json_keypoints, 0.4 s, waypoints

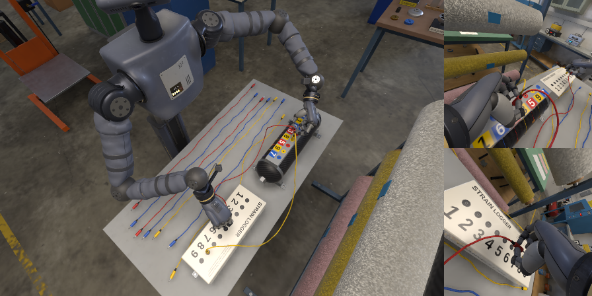R 478 -253 131, -1 -29 -96, 100 5 -2, 1, tips 18 35 106, 18 56 108, 6 45 63, -10 43 57, -22 42 51. L 508 217 199, -30 -72 -63, -92 38 1, 1, tips 18 -34 107, 19 -56 108, 7 -45 62, -11 -43 56, -22 -42 51. Base. Camera 661 -359 978, -38 37 -85, 78 63 -8
{"right": {"points": [478.3, -217.9, 245.6, 467.3, -253.7, 131.1, 488.0, -252.6, 130.7], "thumb": [18.3, 34.9, 106.2], "index": [18.4, 56.4, 108.2], "middle": [6.4, 44.8, 63.1], "ring": [-9.8, 43.0, 56.5], "little": [-21.9, 41.6, 50.8]}, "left": {"points": [543.9, 302.8, 274.3, 498.0, 221.0, 198.7, 517.7, 212.8, 198.5], "thumb": [18.1, -34.3, 106.6], "index": [19.4, -56.3, 107.8], "middle": [6.5, -45.0, 62.2], "ring": [-10.6, -43.5, 55.7], "little": [-22.3, -42.2, 50.8]}, "base": [0.0, 0.0, 0.000]}

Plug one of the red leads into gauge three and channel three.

{"right": {"points": [487.0, -225.1, 271.6, 470.8, -226.7, 152.2, 490.8, -224.1, 151.2], "thumb": [18.7, 41.0, 103.2], "index": [19.4, 49.8, 104.3], "middle": [6.3, 44.4, 63.6], "ring": [-9.8, 43.1, 56.4], "little": [-21.5, 41.6, 50.7]}, "left": {"points": [543.2, 302.3, 276.2, 498.5, 221.1, 199.3, 517.3, 213.4, 199.2], "thumb": [18.2, -40.4, 103.6], "index": [20.3, -49.3, 103.7], "middle": [6.5, -45.0, 63.1], "ring": [-9.9, -42.8, 56.2], "little": [-21.6, -41.3, 50.8]}, "base": [-0.1, 0.0, 0.000]}
